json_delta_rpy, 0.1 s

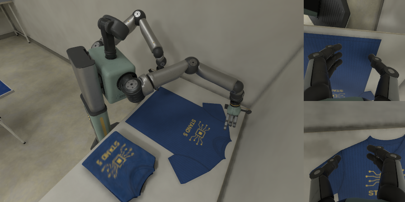R 629 -613 112, 11 -29 -95, -92 -38 1, 66, tips 0 -44 145, 23 39 146, 0 39 146, -23 102 129. L 401 -52 104, 0 0 -100, 93 37 0, 67, tips 0 45 145, 23 -39 147, 0 -39 147, -23 -39 147. Base. Camera -225 -767 942, 43 53 -74, 82 -56 7

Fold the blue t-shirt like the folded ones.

{"right": {"position": {"x": 0.3, "y": 0.2, "z": -8.0}, "grip": 0.50, "index": {"index_x": 0.0, "index_y": 2.7, "index_z": 0.5}, "middle": {"middle_x": 0.0, "middle_y": 2.7, "middle_z": 0.5}, "ring": {"ring_x": 0.0, "ring_y": 2.0, "ring_z": -1.0}}, "left": {"position": {"x": -0.3, "y": -1.1, "z": -7.9}, "grip": 0.51}}
